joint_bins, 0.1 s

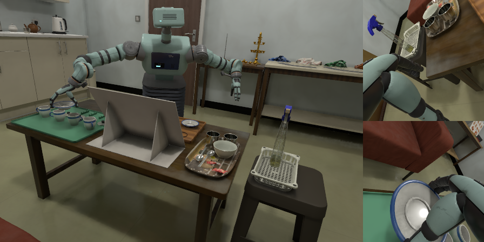R joints 58 75 -26 89 75 -116 133, 635 -508 135, 2 -4 -100, 28 -96 5, 81, tips 13 -17 100, 17 95 101, 3 90 105. L joints -9 63 40 134 84 -83 48, 450 419 165, 0 0 -100, -100 0 0, 81, tips 13 11 103, 18 -89 104, 3 -89 105. Torso joints 19. Base. Camera 1735 -55 497, -93 11 -36, 10 99 6

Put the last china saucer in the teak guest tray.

129 129 123 143 131 125 133 255 128 128 128 128 128 128 128 128 128 128 128 127 128 127 128 128 255 128 128 128 128 128 128 128 128 128 128 128 128 128
